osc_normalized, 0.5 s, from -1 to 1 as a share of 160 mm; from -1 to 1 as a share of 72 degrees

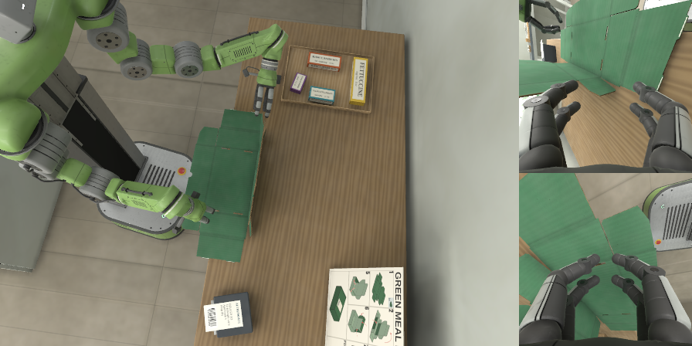R 451 -162 857, 16 19 -97, -97 20 -12, 16, tips 19 -15 147, 18 17 147, -18 17 147, -18 -17 147. L 535 254 896, 5 -76 -65, -25 62 -74, 79, tips 19 47 147, 18 -48 147, -18 -48 147, -18 48 147. Base. Camera 712 -398 2089, -9 33 -94, 96 29 1

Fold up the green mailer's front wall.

[-0.504, 0.333, -0.063, 0.193, -0.090, -0.309, 0.80, 0.000, 0.000, -0.001, 0.000, -0.004, -0.002, 0.000, -0.002, -0.001, 0.000, 0.002, -0.001, -0.232, -0.640, -0.081, 0.358, -0.045, -0.042, -0.27, 0.000, 0.000, 0.000, 0.000, 0.000, 0.000, 0.000, 0.000, 0.000, 0.000, 0.000, 0.000, 0.000, 0.000, 0.000]
